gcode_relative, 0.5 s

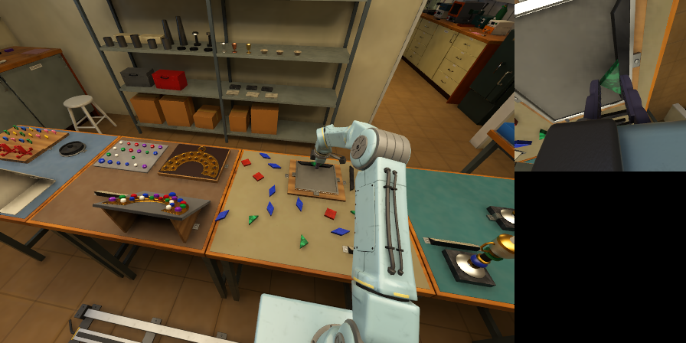R 743 36 57, 20 0 -98, 98 0 20, 26. Base. Camera 20 198 703, 70 12 -71, 17 -99 0

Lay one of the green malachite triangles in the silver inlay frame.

G91 G1 X1.7 Y0.9 Z-11.1 A-0.1 B0.5 C0.0 S0.0
